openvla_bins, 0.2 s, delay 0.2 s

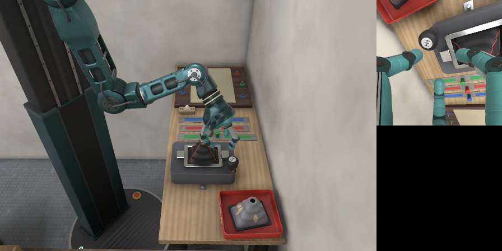R 114 50 984, 20 74 64, -63 -41 66, 56, tips 0 -36 153, 31 18 153, -32 18 152. Base. Camera 883, -1 -74 -67

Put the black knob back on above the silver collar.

135 140 133 130 118 140 97 128 128 128 128 128 128 128 128 128 128 128 128
